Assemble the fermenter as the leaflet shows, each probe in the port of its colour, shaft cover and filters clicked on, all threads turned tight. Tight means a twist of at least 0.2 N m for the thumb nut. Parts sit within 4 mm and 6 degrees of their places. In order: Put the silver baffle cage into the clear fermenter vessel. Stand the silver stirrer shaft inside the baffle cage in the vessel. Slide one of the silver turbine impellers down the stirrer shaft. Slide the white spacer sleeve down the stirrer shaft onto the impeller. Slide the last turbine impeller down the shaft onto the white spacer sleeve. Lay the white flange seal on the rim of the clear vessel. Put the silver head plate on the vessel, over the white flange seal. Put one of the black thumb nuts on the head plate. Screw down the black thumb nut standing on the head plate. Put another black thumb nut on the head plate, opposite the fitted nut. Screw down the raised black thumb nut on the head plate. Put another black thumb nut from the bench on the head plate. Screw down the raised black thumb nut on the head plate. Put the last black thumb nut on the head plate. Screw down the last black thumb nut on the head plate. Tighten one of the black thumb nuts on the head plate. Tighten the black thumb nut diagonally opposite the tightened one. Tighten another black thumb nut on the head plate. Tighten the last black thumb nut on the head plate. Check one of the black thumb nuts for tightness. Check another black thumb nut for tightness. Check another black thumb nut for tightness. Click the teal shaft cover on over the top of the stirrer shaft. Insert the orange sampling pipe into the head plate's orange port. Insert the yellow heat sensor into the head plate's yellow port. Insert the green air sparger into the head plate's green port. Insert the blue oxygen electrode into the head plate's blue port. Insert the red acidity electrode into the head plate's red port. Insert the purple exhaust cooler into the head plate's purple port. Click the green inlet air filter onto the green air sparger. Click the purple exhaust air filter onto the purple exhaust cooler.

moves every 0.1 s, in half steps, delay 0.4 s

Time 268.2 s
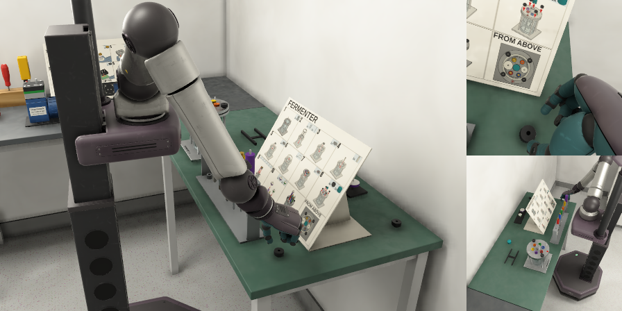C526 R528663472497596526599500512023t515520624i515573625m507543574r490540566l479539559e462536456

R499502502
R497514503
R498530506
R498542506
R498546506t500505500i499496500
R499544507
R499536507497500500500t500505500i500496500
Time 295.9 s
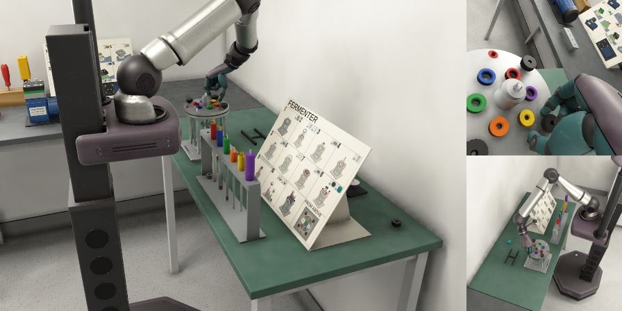C526 R484630645500600500409500541012t519530623i515571626m506544574r490540566l479539559e505532562

R523498516i499492499
R502498520i500491499
R462498528i501490499
R444500524i501490498
R452498507i501497499
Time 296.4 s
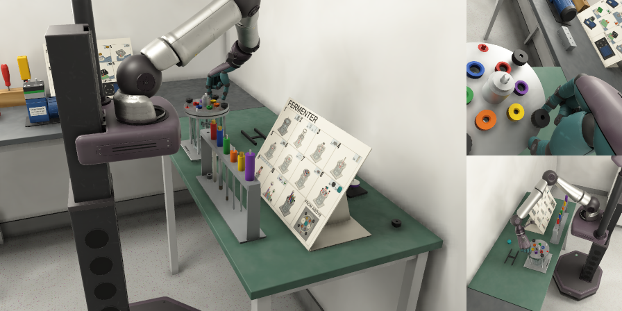C526 R485630649499600500408500540020t515525625i514575626m506544574r490540566l479539559e505535565

R475498490i500503500
R488498477
R489498473t503504499
R484498472t505505499i500502500
R479498472t507506499
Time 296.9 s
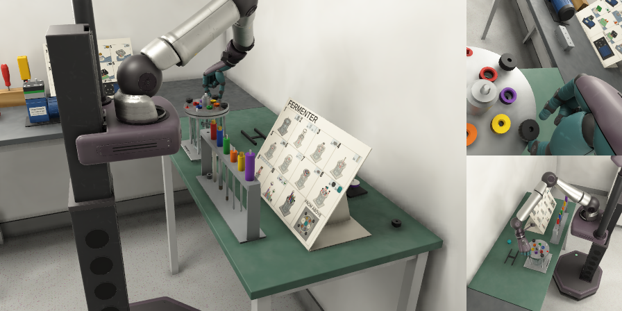C526 R481630653500600500409500541018t513521625i515565624m506544574r490540566l479539559e504535568

R473498476t509508499
R494498472t510510499
R532498464t509513498
R553498471t504511498
R544498487t501505499
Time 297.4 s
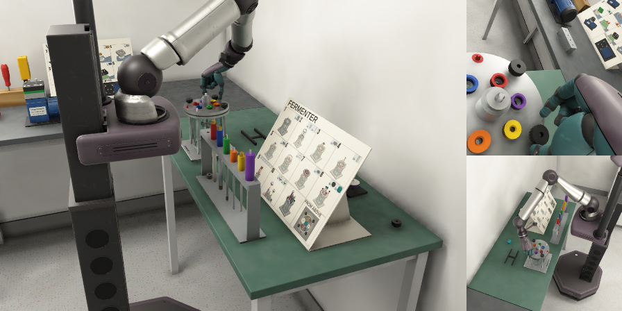C526 R479630649500600500409500541024t510518625i515569625m506544574r490540566l479539559e504533566

R522498505t497498501
R508500519t496495501
R506500521t496495501i499497500
hold
Ri499495500
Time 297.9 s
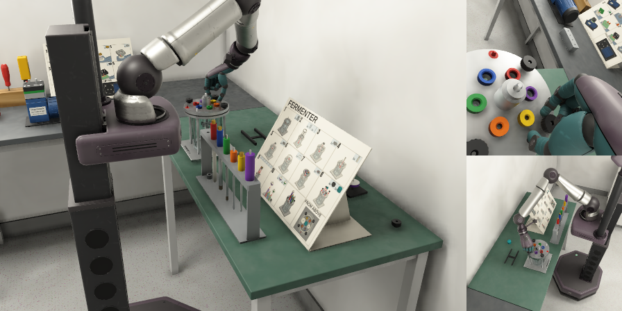C526 R484630645499600500409500541012t520530623i516571625m506544574r490540566l479539559e506532562

R504498501i499493499
Rt500499500i500492499
Ri500491499
Ri500490499
R497490500
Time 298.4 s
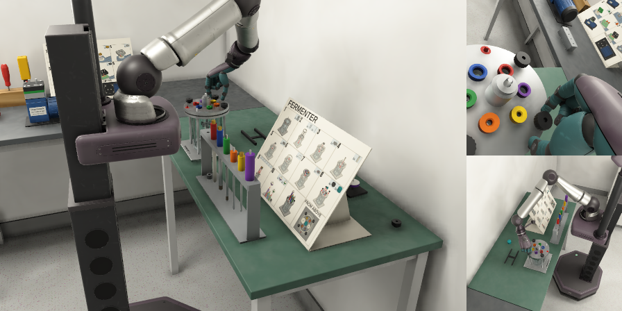C526 R484630648499600500409500540019t515525624i515574626m506544574r490540566l479539559e506534564

R488480505i501489498
R484466507i501489498
R486454504i501490497
R492458501i501492498
Ri500501500
Ri500506501
Ri499507501
R497496497
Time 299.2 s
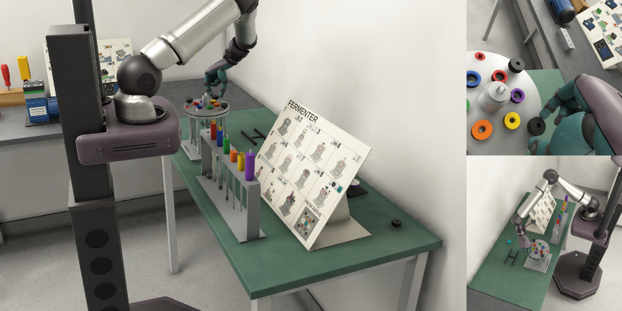C526 R483626649500600500409500541015t515524624i515564624m506544574r490540566l479539559e504532564

hold
hold
hold
hold
R499498494
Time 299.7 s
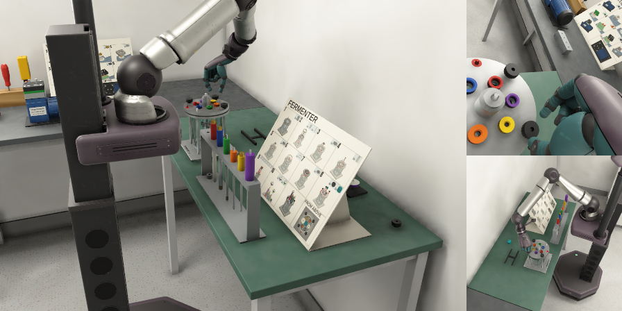C526 R482623649500600500409500541017t515524624i515568625m506544574r490540566l479539559e503530563

hold
hold
R498498496
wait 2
R498486496
R498474496
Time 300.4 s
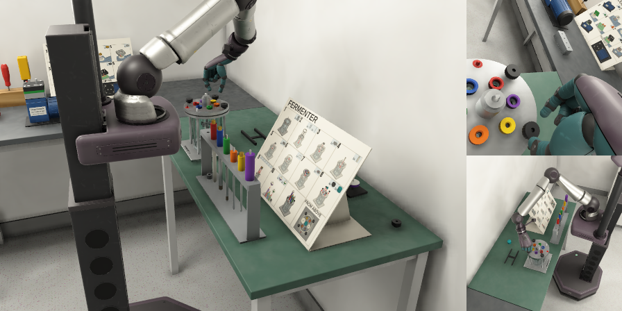C526 R482623649500600500409500541017t515524624i515569625m506544574r490540566l479539559e503530563

R500468497
R498470499
R498480499
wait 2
R498496496
hold
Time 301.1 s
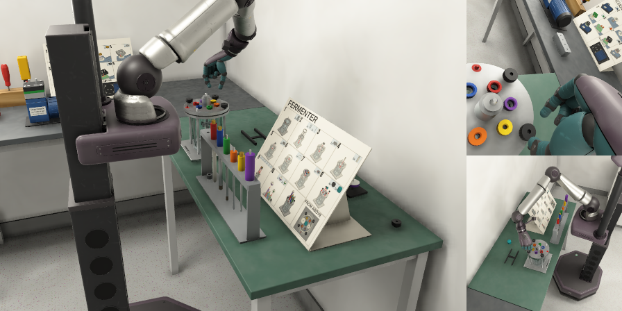C526 R482619648500600500409500541017t515524624i515569625m506544574r490540566l479539559e502528562

hold
B500499500
B504491500
B510479501
B515469502
B515469501
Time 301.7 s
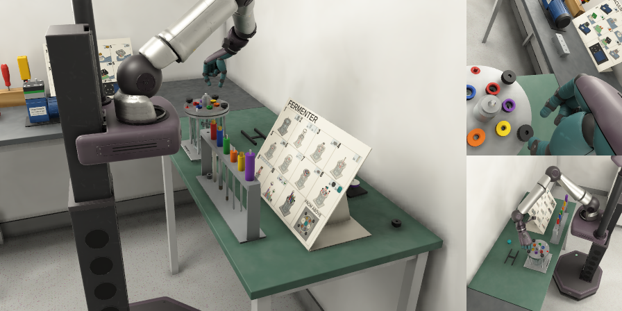C526 R482618648500600500409500541017t515524624i515569625m506544574r490540566l479539559e502527561

B510479500
hold
hold
hold
hold
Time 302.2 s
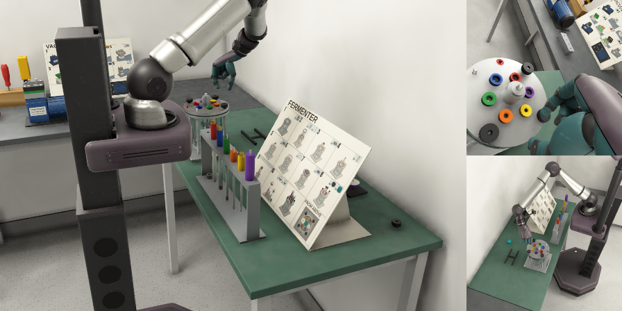C526 R492617638500600500409500541017t515524624i515569625m506544574r490540566l479539559e510527552

hold
hold
hold
hold
R501476496t500496500i500504500
